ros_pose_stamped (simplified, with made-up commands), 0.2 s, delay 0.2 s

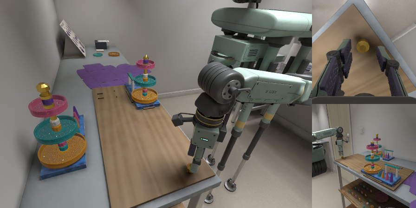R 593 365 77, 0 -1 -100, 62 78 -1, 45. Base. Camera 836 596 450, -35 -77 -53, -93 37 7
pose: {position: {x: 0.5930, y: 0.3652, z: 0.0774}, orientation: {x: 0.328, y: 0.945, z: -0.005, w: 0.001}}
gripper: {position: 0.0445}
base: {forward: 0.0000, left: 0.0000, turn_left: 0.000}

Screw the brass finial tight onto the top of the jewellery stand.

pose: {position: {x: 0.5931, y: 0.3664, z: 0.0763}, orientation: {x: 0.328, y: 0.945, z: 0.000, w: 0.000}}
base: {forward: -0.0001, left: 0.0001, turn_left: 0.000}
